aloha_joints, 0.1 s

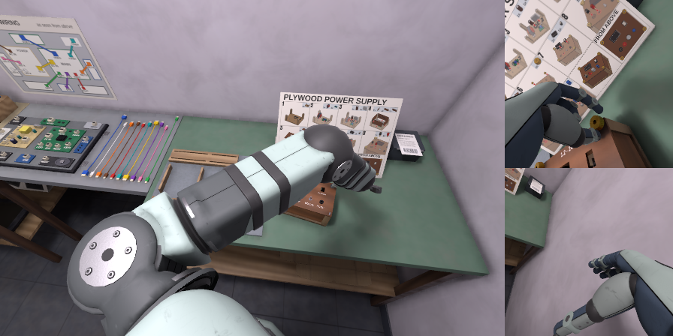R joints 166 -1 -85 100 -79 -37 -11, 333 -454 549, 0 0 -100, 100 0 0, 81, tips 13 -10 103, 18 89 104, 3 90 105, -11 90 102. L joints 99 -13 6 63 30 -7 35, 638 159 94, 0 0 -100, -84 -55 0, 5, tips 2 -27 104, 25 -51 105, 5 -38 59, -9 -35 51. Torso joints 839. Base. Head 43 52. Camera 110 50 765, 45 42 -79, 69 -73 0
[1.729, -0.233, 0.102, 1.101, 0.520, -0.115, 0.610, 0.06, 0.002, -0.027, 0.104, 0.025, -0.051, 0.105, 0.005, -0.038, 0.059, -0.009, -0.035, 0.051, 2.889, -0.025, -1.490, 1.750, -1.372, -0.648, -0.192, 1.00, 0.013, -0.010, 0.103, 0.018, 0.089, 0.104, 0.003, 0.090, 0.105, -0.011, 0.090, 0.102, 0.839, 0.000, 0.000, 0.000, 0.757, 0.906]

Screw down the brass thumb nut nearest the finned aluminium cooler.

[1.731, -0.234, 0.102, 1.103, 0.521, -0.114, 0.611, 0.15, 0.014, -0.022, 0.104, 0.013, -0.056, 0.105, 0.005, -0.038, 0.059, -0.009, -0.035, 0.051, 2.890, -0.023, -1.490, 1.749, -1.372, -0.649, -0.193, 1.00, 0.013, -0.010, 0.103, 0.018, 0.089, 0.104, 0.003, 0.090, 0.105, -0.011, 0.090, 0.102, 0.839, 0.000, 0.000, 0.000, 0.756, 0.906]
